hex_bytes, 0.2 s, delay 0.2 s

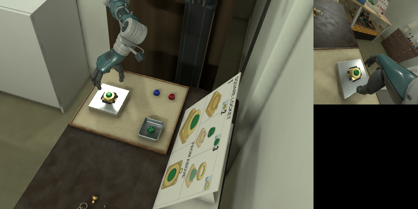R -141 794 770, -1 100 0, -91 -1 -42, 73, tips 15 3 125, 24 90 126, 6 91 125, -10 41 63, -22 39 57. Base. Camera 901, 3 77 64, 100 -4 0

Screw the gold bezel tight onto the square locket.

7737386FB80E7FB6873C980080080080080080080080080080080080080A80080F800800800
